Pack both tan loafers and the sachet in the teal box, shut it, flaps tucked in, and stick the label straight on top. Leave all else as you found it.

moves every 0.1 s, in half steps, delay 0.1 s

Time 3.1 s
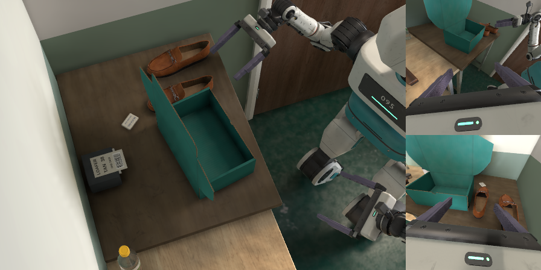C563 R518897513427543446445510583128e612926564 L594888396438553557549470582128e685908364

hold
R500494500 L500496500
R500482500e500482500 L500482500e500482500
R500466500e502464500 L500464500e500464500
R500452500e498454502 L500452500e498454498
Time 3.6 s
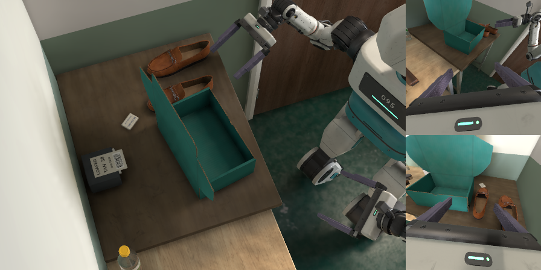C563 R518894513427543446445510583128e611925564 L594885396438553557549470582128e685907364

R500450500e492454503 L500450500e496454498
R500454500e496458502 L500454500e498456498
R500460500e500460500 L500460500e500460500
R500460500e500460500 L500462500e502460500
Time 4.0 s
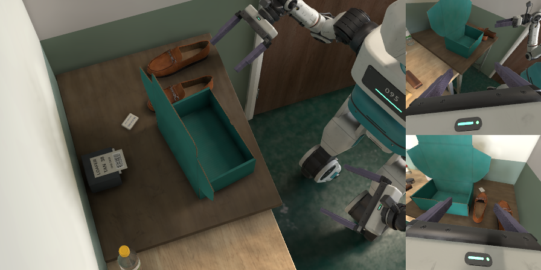C563 R518883513427543446445510583128e610915564 L594875396438553557549470582128e684897363

R500468500e506462497 L500468500e504464502
R500482500e513474493 L500482500e506476505
hold
hold
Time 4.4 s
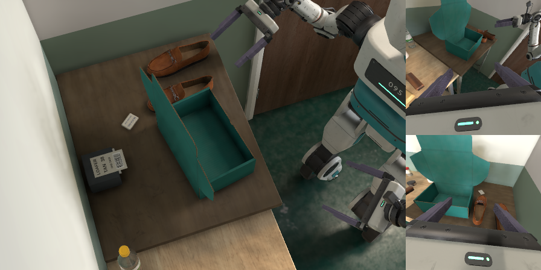C563 R518878513427543447445510583128e612907564 L594869396438553557549470582128e685889364

hold
hold
hold
B505500501
B516500502
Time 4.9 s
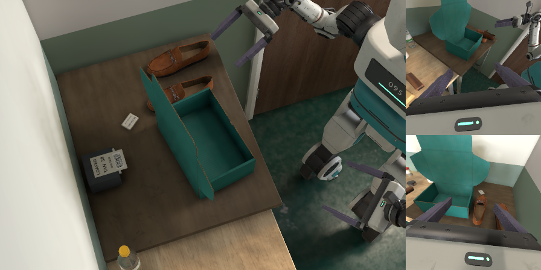C563 R518878513427543447445510583128e612907564 L594869396438553557549470582128e685889364

B531500503
B544500505
B554500506
B559500507
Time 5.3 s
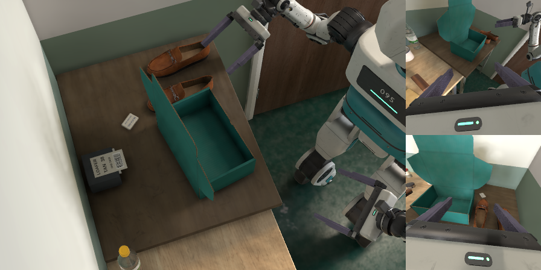C563 R509878504428543446444510582128e602907556 L586869388437553557548470582128e677889356

B559501506
B555501506
B548500505
B537500505
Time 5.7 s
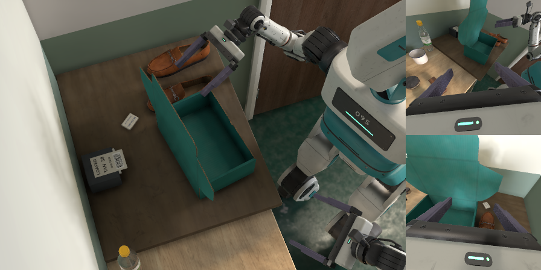C563 R489878484429543444443510581128e581907538 L568869370436553556547470583128e660889340

B524500503
hold
hold
hold
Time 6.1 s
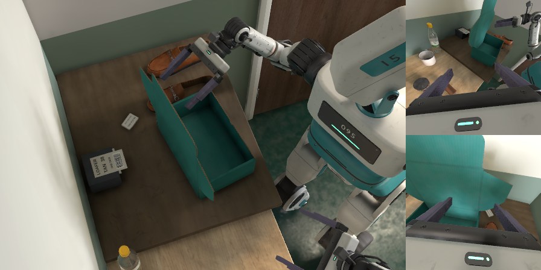C563 R479878475429543444442510581128e572907530 L560869361436553555546469583128e653889333

hold
hold
hold
hold
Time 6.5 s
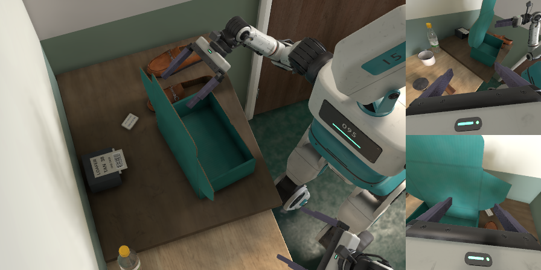C563 R480878476429543444442510581128e572907530 L560869362436553555546470583128e653889333

R507504523503498492460
R515508549508496487460
R524512572511496479460
R528514587514494476500
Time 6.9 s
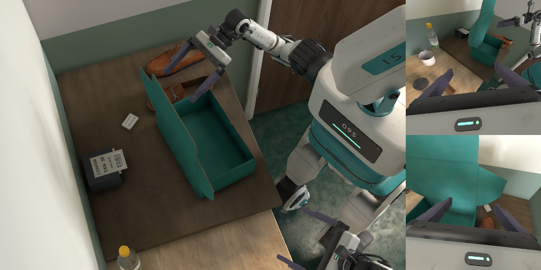C563 R483879483434550444441511580120e572905533 L560869362436553555546470583128e653889333

R531516595516494472460
R530520599518496472460e506444555
R526526601520498473471e518436557
R520534600520500473500e514442546
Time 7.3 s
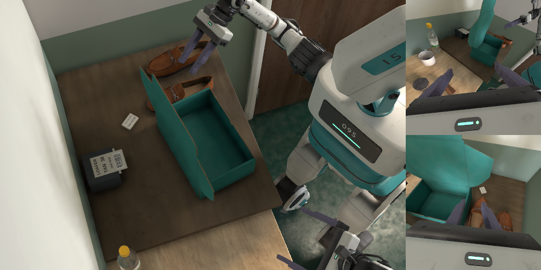C563 R489883504447568449441514579040e573895543 L560869362436553555546470583128e653889333

R511546594522502473500
R503556591526504475500
R498560587525508477500
R495558578525508481500
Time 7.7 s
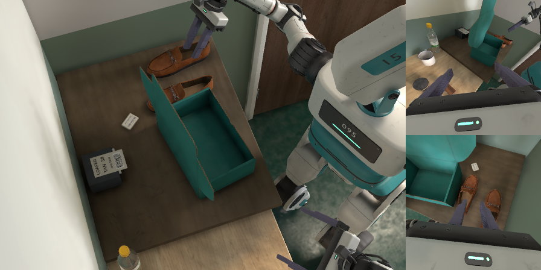C563 R491893524461584462445511582040e575885551 L560869362436553555546470583128e653889333

R495548560520508485500
R498534542516506490500
R499518522
hold
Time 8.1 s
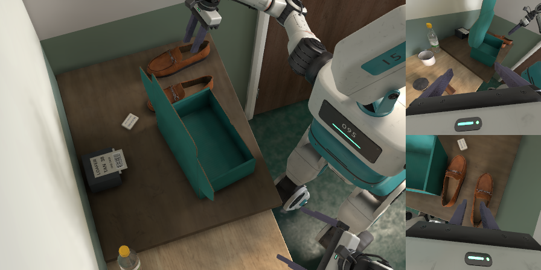C563 R490902536469592475449506586040e575881554 L560869362436553555546470583128e653889333

hold
hold
R497520495
R491544493
R489556490500498500500
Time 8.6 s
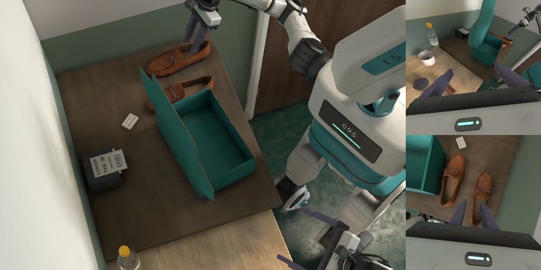C563 R490904536469592476449505586040e575881554 L560869362436553555546470583128e653889333

R491558493
R491558491
R489558490500500500500
R491554493500498500500
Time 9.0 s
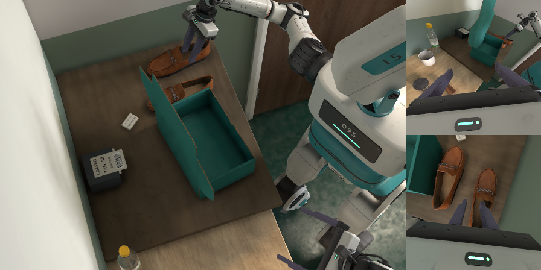C563 R488917534469592476449505586040e577885551 L560869362436553555546470583128e653889333

R493544493
R497524495
hold
hold
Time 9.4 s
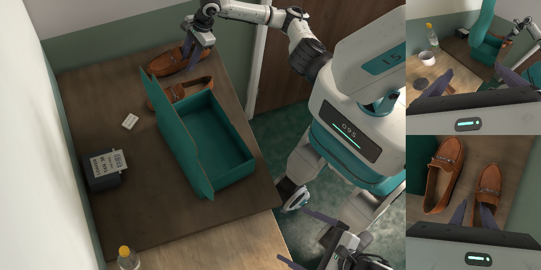C563 R486926533470592475448506585040e578887550 L560869362436553555546470583128e653889333

R500500500500500500460
hold
hold
hold
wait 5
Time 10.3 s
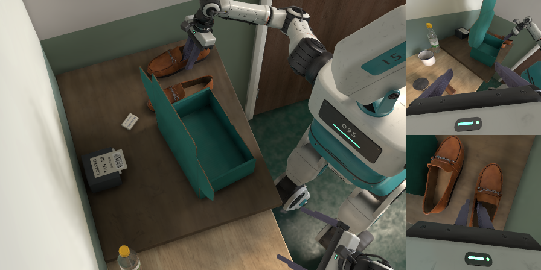C563 R486926533469592475448505585013e578887550 L560869362436553555546470583128e653889333

hold
hold
hold
R506480503
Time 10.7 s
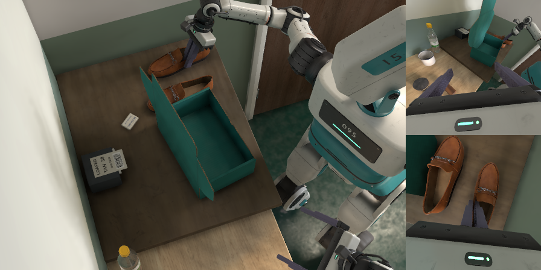C563 R486926533469592476448505585006e578887550 L560869362436553555546470583128e653889333

R514458504
R519434507
R525422508
R527418508
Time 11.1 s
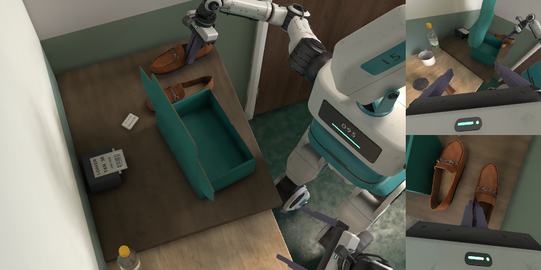C563 R489918534470592475448506585006e579885551 L560869362436553555546470583128e653889333

R525424508
R519438507
R514454504
R508474503
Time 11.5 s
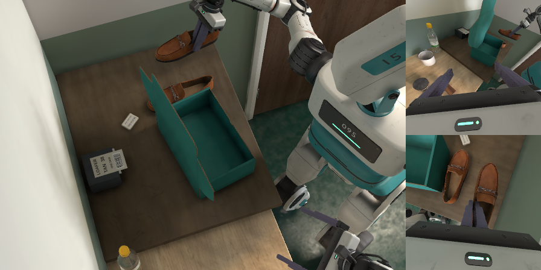C563 R495903535470592475448506585006e578880554 L560869362436553555546470583128e653889333

hold
hold
hold
R506490487499492504500
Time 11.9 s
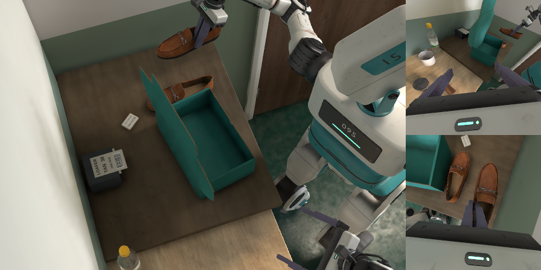C563 R496900536470592475448506585006e578879554 L560869362436553555546470583128e653889333

R512482469501482508500
R518474456501474508500
R522468447499468508500
R524468443499466510500
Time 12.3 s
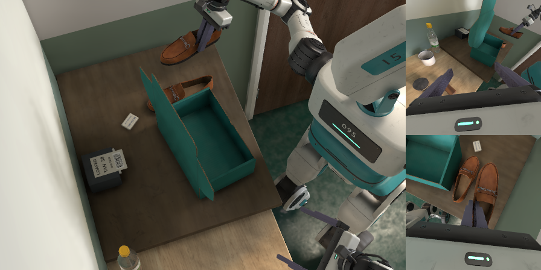C563 R499896529471591471436504576006e578880554 L560869362436553555546470583128e653889333

R525468441501466510500
R523470441501464508500
R521472440499464508500
R517478440499464506500
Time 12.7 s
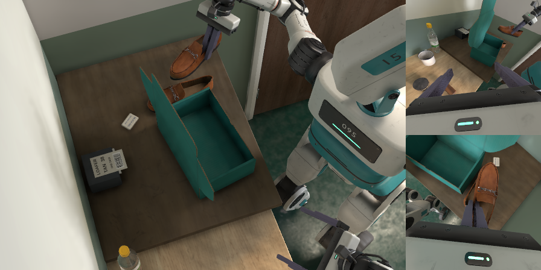C563 R504890516475590464417499556006e576880554 L560869362436553555546470583128e653889333

R513482439499466506500
R509486437499466506500
R505488436501464506500
R501492437501464506500
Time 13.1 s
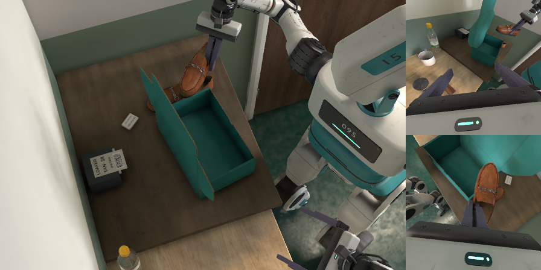C563 R506887502482589458405496532006e569878555 L560869362436553555546470583128e653889333

R499496437501466506500
R495500437501466504500
R493502436501464504500
R489504436501464504500
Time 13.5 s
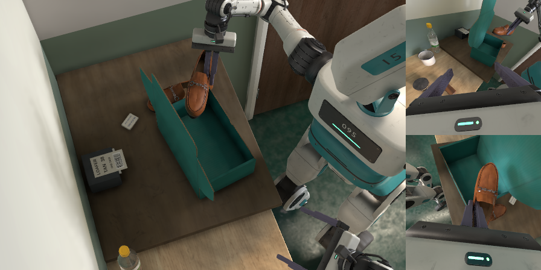C563 R506887488492590457400493505006e559874555 L560869362436553555546470583128e653889333

R489506436501466504500
R491506436501466504500
R491504438501466504500
R489504438501466504500
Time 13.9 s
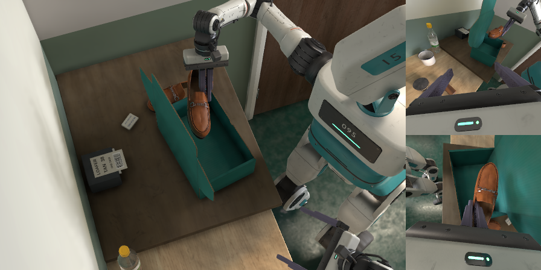C563 R504889474502591459403492478006e546866553 L560869362436553555546470583128e653889333

R489504438499466504500
R490504440499466504500
R490504444501468504500
R492502454499476504500
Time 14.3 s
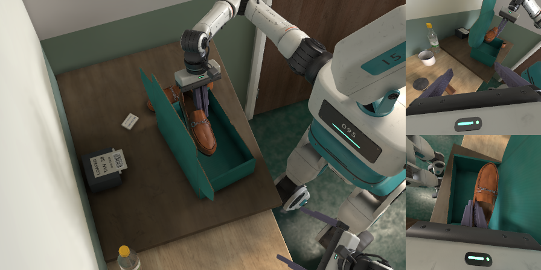C563 R501891461511592463412491453006e532855548 L560869362436553555546470583128e653889333

R495500467500482502500
R498498484
R497496495498498502500
hold
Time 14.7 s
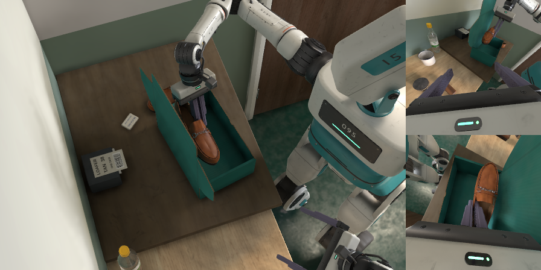C563 R500892455514593465418491444006e525847543 L560869362436553555546470583128e653889333

hold
R502498500496500499500
hold
R500508500
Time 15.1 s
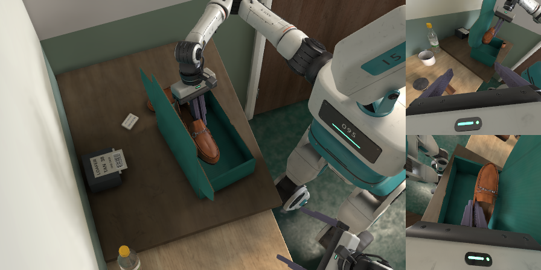C563 R500892455514592464418490444006e526848543 L560869362436553555546470583128e653889333

R498526500
R498542500
R498548498
R496550497
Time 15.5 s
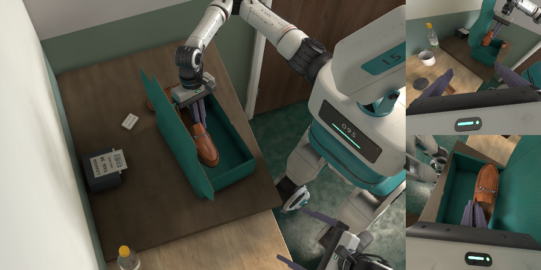C563 R500899455514592464418490444006e526849544 L560869362436553555546470583128e653889333

R496550497
R496550499
R498550500e502510498
R498550500e500508498
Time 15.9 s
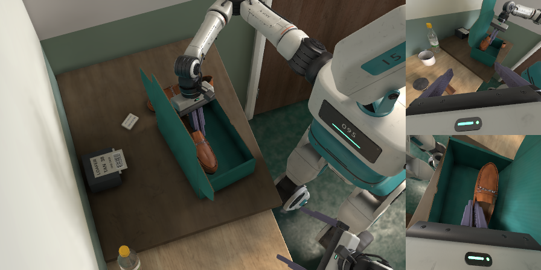C563 R499911454514592464418490444006e527850544 L560869362436553555546470583128e653889333

R496550497e498500498
R498548500e495498493
R498540498e497500495
R498526500e498502498
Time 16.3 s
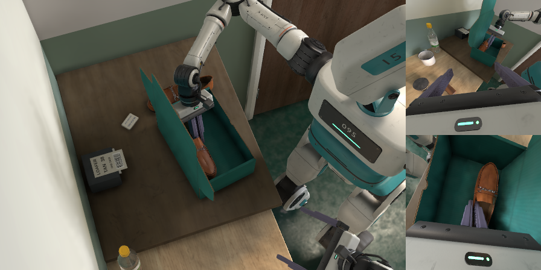C563 R499922454514592464418490444006e526849543 L560869362436553555546470583128e653889333

R500508500e502504500
R500498500e502504500
Re500504500
hold
R500498498500500500534
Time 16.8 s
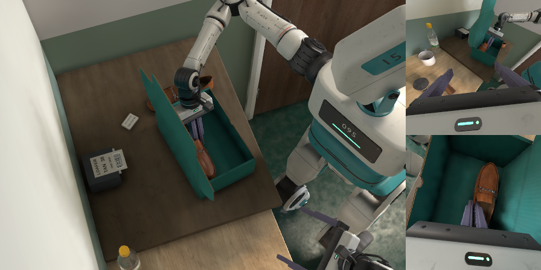C563 R498925454514592464418490444006e525849543 L560869362436553555546470583128e653889333

hold
hold
hold
R502502502
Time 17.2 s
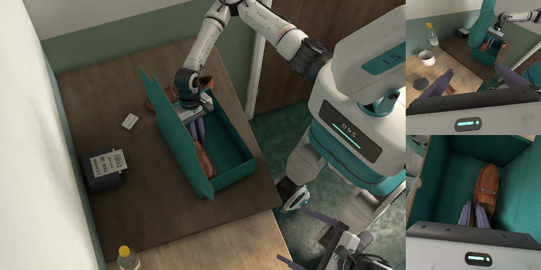C563 R498925454513592464418490444025e525848542 L560869362436553555546470583128e653889333

hold
hold
hold
R499488506
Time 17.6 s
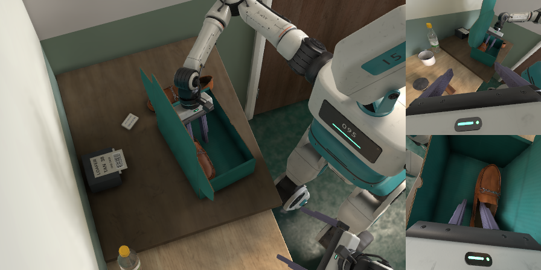C563 R499925454513592464418490444040e525849543 L560869362436553555546470583128e653889333

R496466514
R491446519
R491436523
R495430521
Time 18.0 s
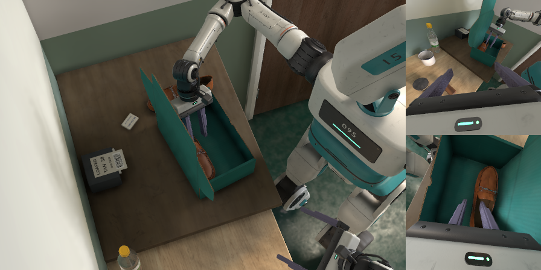C563 R497916457513592464418490444040e528852545 L560869362436553555546470583128e653889333

R499424518
R505426519500508498500
R508436525500522498500
R510450532500532498500
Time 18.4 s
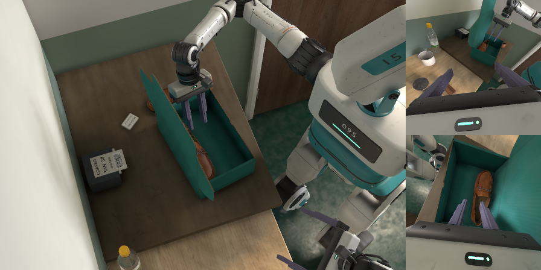C563 R498900462512592463415490448040e530855546 L560869362436553555546470583128e653889333

R507464535498536498500
R507472535498536498500
R507474537500536498500
R507474537500536498500
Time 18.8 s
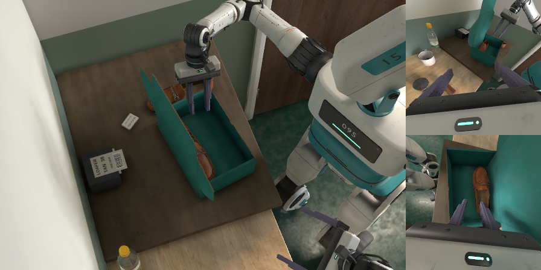C563 R499892469502592460404490472040e538864549 L560869362436553555546470583128e653889333

R507474537500536498500
R507476537500536498500e525514508
R507476537501536496500e526500514
R505480537501536496500e526500514
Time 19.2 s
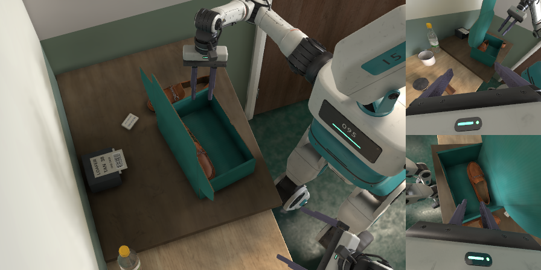C563 R501887478492591460400492500040e544870550 L560869362436553555546470583128e653889333

R503484537500536498500e523508507
R501488536500536498500e529504512
R497494534498536498500e531500512
R493500533500536498500e527506510
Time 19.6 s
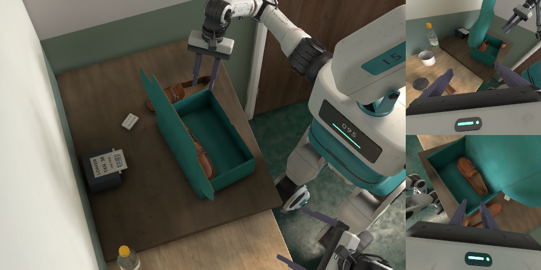C563 R501883486483591463404493528040e550871553 L560869362436553555546470583128e653889333

R491506535500538500500e526512504
R489512535500538500500e528512504
R487518535500536498500
R483524532500536498500
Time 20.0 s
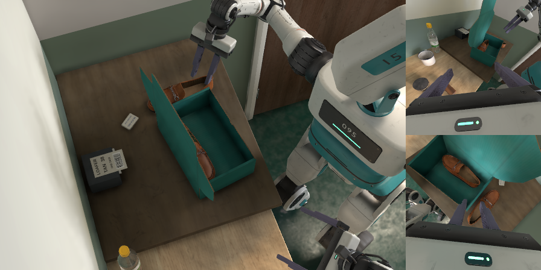C563 R499885493474591469416494554040e556873554 L560869362436553555546470583128e653889333

R481528532500536500500
R481530532500536500500
R481532532500536498500
R479534531500536498500
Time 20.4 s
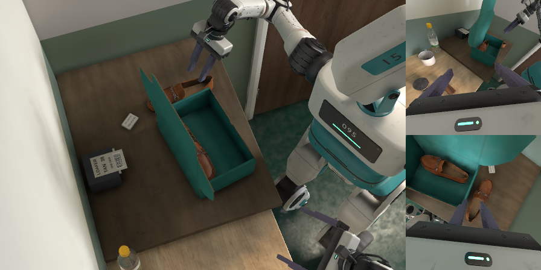C563 R495891500467592477433495575040e562875555 L560869362436553555546470583128e653889333

R479532533500538500500
R481530532500538500500
R484532530500534500500e513510496
R484528528500530500500e509512495
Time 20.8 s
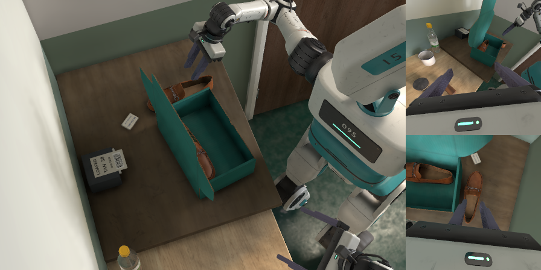C563 R491898507463592486457496590040e566877555 L560869362436553555546470583128e653889333

R487520520500524500500
R492512513502514500500
hold
R500500500500502500500
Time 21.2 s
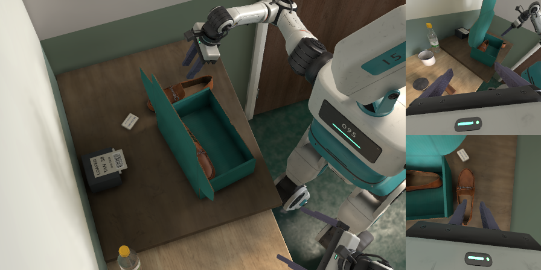C563 R488902511462592493471495595040e567879554 L560869362436553555546470583128e653889333

hold
hold
R494522499500498500500
R488546498
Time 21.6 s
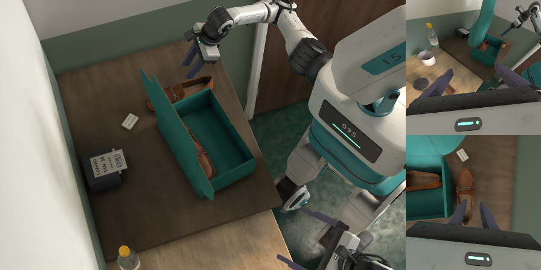C563 R488903511461592493471496596040e567879554 L560869362436553555546470583128e653889333

R486556498
R484558496
R484560496
R484558496
